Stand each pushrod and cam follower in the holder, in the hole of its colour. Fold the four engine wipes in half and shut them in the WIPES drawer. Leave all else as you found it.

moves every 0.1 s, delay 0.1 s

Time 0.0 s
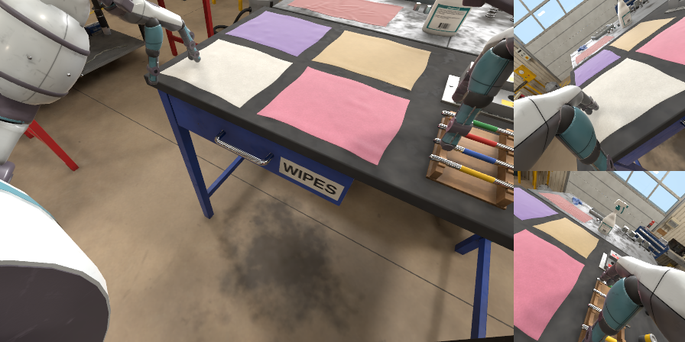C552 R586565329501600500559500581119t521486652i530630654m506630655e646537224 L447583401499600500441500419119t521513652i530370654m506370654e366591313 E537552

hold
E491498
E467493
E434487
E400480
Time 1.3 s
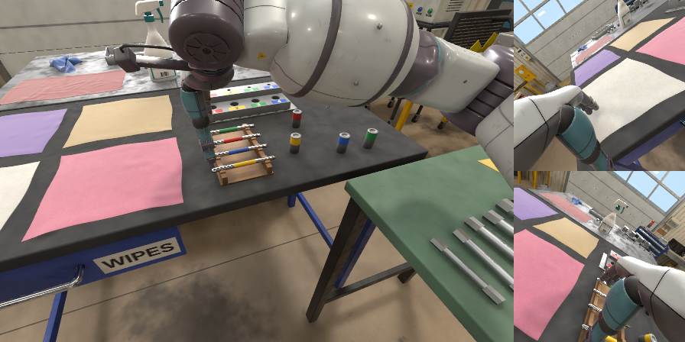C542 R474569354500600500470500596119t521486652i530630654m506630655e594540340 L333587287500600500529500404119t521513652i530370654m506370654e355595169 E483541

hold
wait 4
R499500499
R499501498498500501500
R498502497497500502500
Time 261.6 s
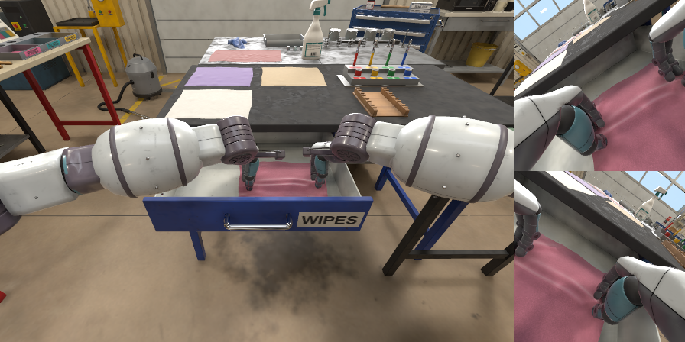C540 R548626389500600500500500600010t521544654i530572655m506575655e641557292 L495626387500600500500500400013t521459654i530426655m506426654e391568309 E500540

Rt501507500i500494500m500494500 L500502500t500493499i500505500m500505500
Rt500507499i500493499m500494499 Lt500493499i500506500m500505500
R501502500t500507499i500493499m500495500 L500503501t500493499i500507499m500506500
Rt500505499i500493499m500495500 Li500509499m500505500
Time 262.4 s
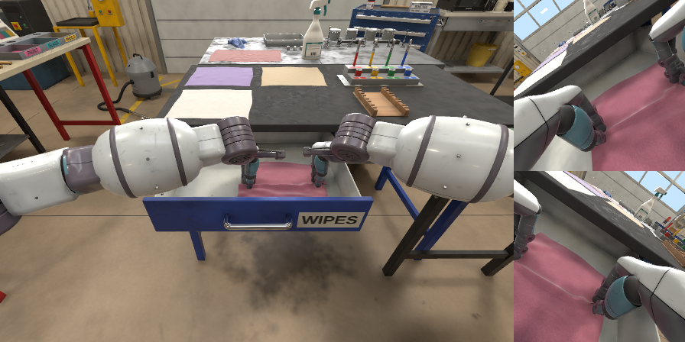C540 R548626389500600501500499600000t521546655i530563655m506564655e641557291 L495626387500600500500500400000t521453653i530436655m506438654e391568309 E500540

Rt503529490i499483493m501493496 Lt503472490i499516493m501506496
Rt504536485i498479490m501490494 Lt504471488i499519491m501507496
Lt504475489m500507496
Ri498483492m500494497 L499502500
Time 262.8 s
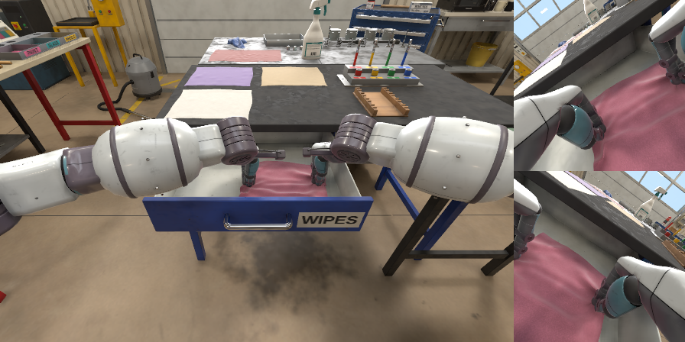C540 R548626388500600500500500600000t519553653i532559654m506561653e641557291 L495626387500600500500500400000t518446652i526437654m506439653e391568309 E500540

Ri497483492
Rt506528488
Lt507475489
R501502501
Ri499481491
R500503500
L500503501
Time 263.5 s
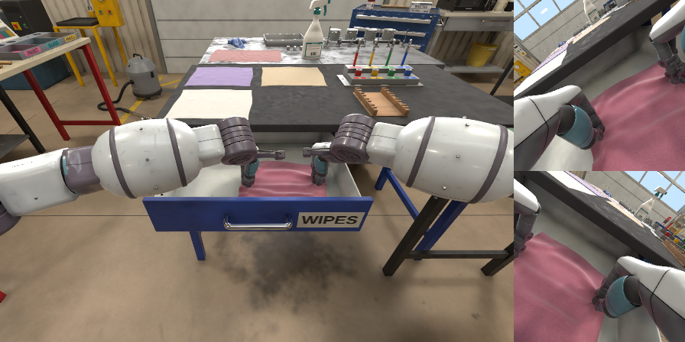C540 R548626389500600501500499600000t517553653i529560654m505562653e641558291 L495626387500600501500501400000t518447652i526436654m505439653e391568309 E500540

R500502500
hold
L499502500
hold
R500503500
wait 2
R500501501 L500501501
R500499500 L500498501
R500496500 L501495500
R499493500 L501493500
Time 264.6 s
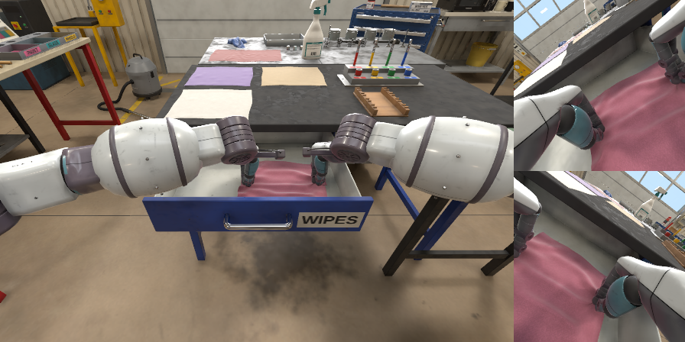C540 R548626388500600500500500600000t517553653i529560654m505562653e641557291 L495625387500600500500500400000t518446652i526436654m505439653e391567309 E500540

R498491500 L501492500
R499492500 L501492500
R499494500 L501493500
R500495500 L501495500
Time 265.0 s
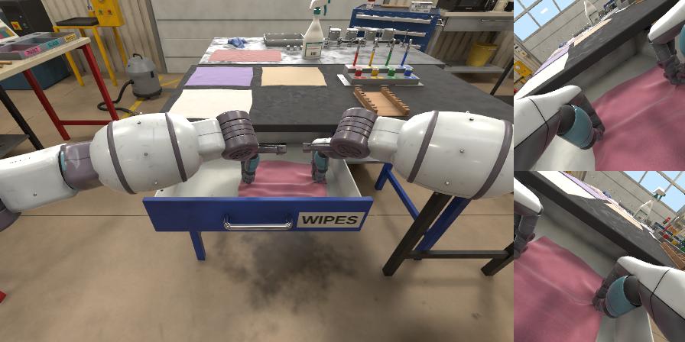C540 R548623388500600501500499600000t517553653i529560654m505562653e641556291 L495622387500600500500500400000t518446652i526436654m505439653e391567309 E500540

L500497500t507477490i503518492m501506497
Rt504498500i501504500m500502501
Lt506480492i502515494m501504498
Ri501504500m500503501 Lt503487495i499510496m501502499
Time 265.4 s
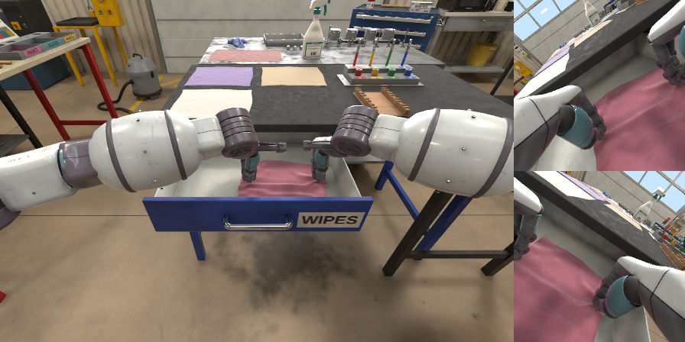C540 R548622388500600500500500600000t518552653i530562654m505563654e641556291 L496621387500600500500500400000t519446651i531437654m505439653e391566309 E500540

Rt504513495i500493497m501497499 Lt502494497i499505498m501500500
Rt503513496i500492498m501497499 Lt501501500i500501500m500498501
Rt502505499i500497500m500499500 Lt501503500i501500500m499498501
Rt502501500i500501500m500501500 Lt501504500i501498500m499496501
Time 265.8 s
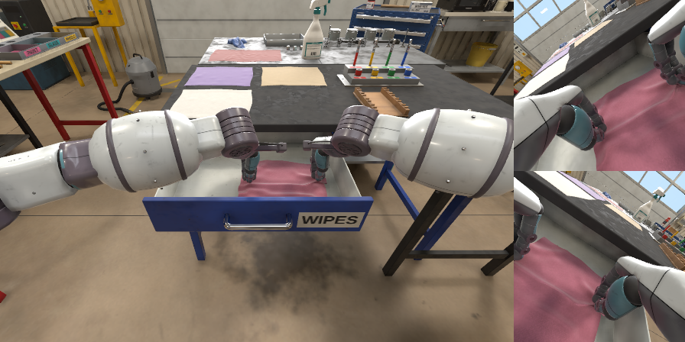C540 R548622388500600500500500600000t519553652i531564655m506563654e641556291 L495621387500600500500500400000t520448652i531435655m506437654e391566309 E500540

Rt501491501i501512502m500509501 Lt500511501i501487502m499490501
Rt501481501i501518501m500518501 Lt500520501i502480501m500482501
Rt501478501i500519501m500521501 Lt500522501i499480501m500479501
Rt500482500i499517500m500516500 Lt501515500i499485499m501485500
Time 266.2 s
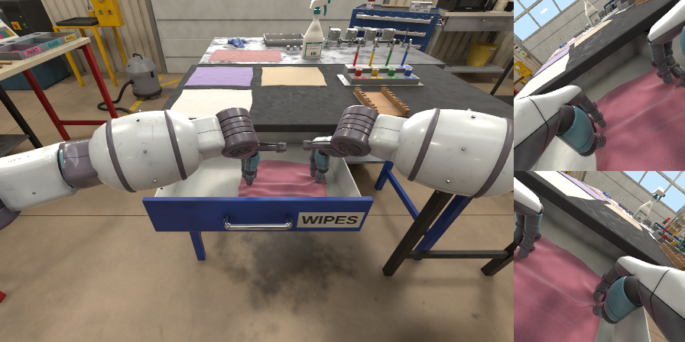C540 R548622388500600500500500600015t520541653i532577656m506575655e641556291 L495621387500600500500500400019t520462653i532422656m505424655e391566309 E500540

Ri499508499 Lt501507500i498493499m501492499
hold
Rt501499500 Lm500499500
Rt501501500i499500499 Li500501499
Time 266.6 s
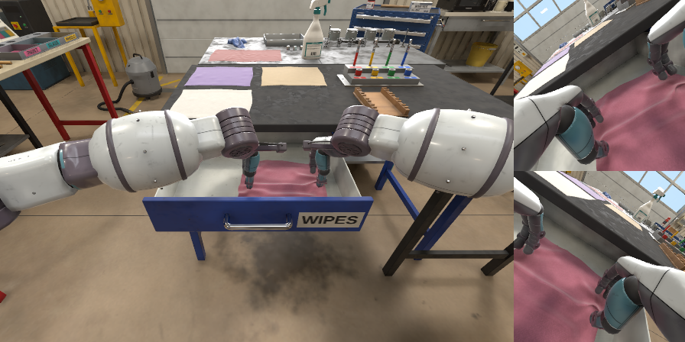C540 R548622388500600500500500600039t521528653i531587655m506587655e641556291 L495621387500600500500500400040t521473653i530412655m506413654e391566309 E500540

Rt501501500 Lt500499500
Lt501499501i499501500
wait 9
L499501500
R501502500 L499503500500499501500
R501505500 L499506500
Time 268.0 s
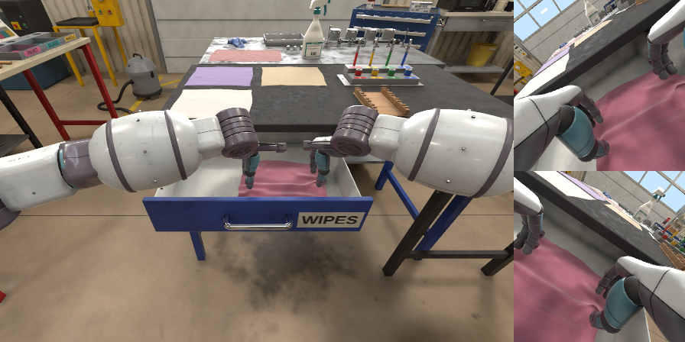C540 R548622388500600500500500600038t521529653i530587654m506587655e641556291 L495622387500600500500500400039t521472654i529413655m505412655e391566309 E500540

R501508500 L500508500
R500508500 L499508500
R500507499 L500507500e499500499
R500505499 L500505500
